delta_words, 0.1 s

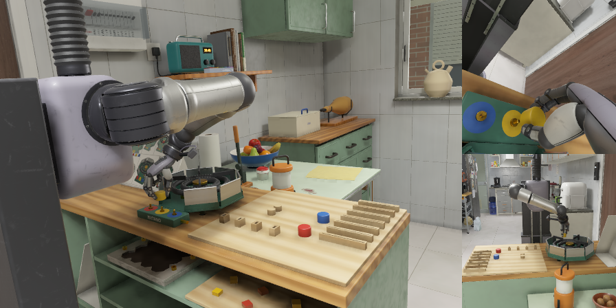R -235 311 1007, 1 100 0, -94 1 -34, 22, tips 13 23 104, 20 56 105, 4 58 105, -8 36 47. Base. Camera 390, -2 20 98, 100 8 0

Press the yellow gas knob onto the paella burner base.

R left 2 down 11 tipaway 0 close 15t503532486i498483494m500483493r500500500 B500500500
